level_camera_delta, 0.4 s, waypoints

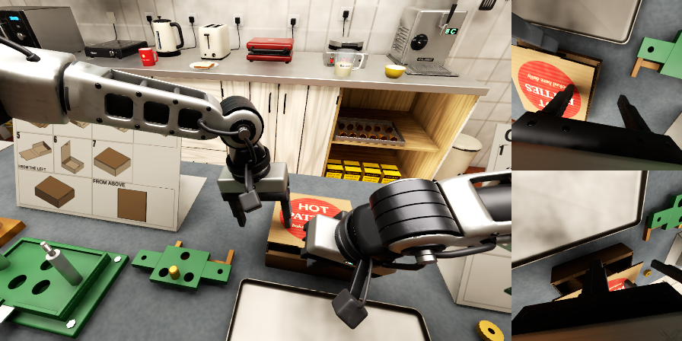R 100 366 223, -24 91 32, -95 -30 13, 0. L 16 353 303, 19 98 -1, -96 19 20, 80. Base. Camera 427, 0 61 79, 100 0 0

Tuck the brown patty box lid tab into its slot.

R499500499 L500504499500500500500 B500500500
